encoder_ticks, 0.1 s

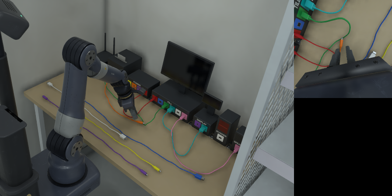R joints -9 21 108 -28 40 75, 461 -4 861, 27 -26 -93, -72 -70 -1, 21. Torso joints 401. Base. Camera -528 -834 1969, 62 48 -61, 66 -75 8
1946,2292,3278,1731,2506,2897,21,401,0,0,2048

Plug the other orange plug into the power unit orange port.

1933,2304,3264,1713,2527,2959,18,401,0,0,2048
